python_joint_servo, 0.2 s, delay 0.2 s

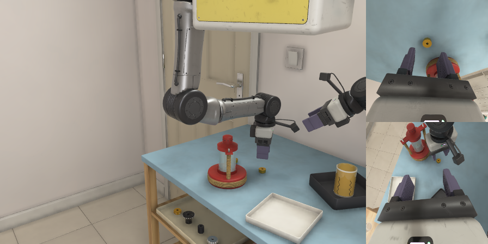R joints 15 34 -60 112 73 -51 122, 278 -4 239, -17 80 -58, 98 21 0, 66. L joints -13 3 -14 98 -1 -85 130, 296 165 81, 0 0 -100, -90 -43 0, 50. Torso joints 667. Base. Camera -713 -417 598, 68 65 -33, 69 -73 -3
right.servo_j([0.258, 0.589, -1.053, 1.947, 1.272, -0.892, 2.132])
right.gripper.move(0.066)
left.servo_j([-0.228, 0.046, -0.244, 1.717, -0.012, -1.489, 2.267])
left.gripper.move(0.050)
torso.move(0.667)
base.move(0.000, 0.000, 0.000)

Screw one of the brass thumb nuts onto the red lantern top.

right.servo_j([0.258, 0.590, -1.053, 1.949, 1.272, -0.892, 2.134])
left.servo_j([-0.229, 0.049, -0.245, 1.698, -0.010, -1.462, 2.270])
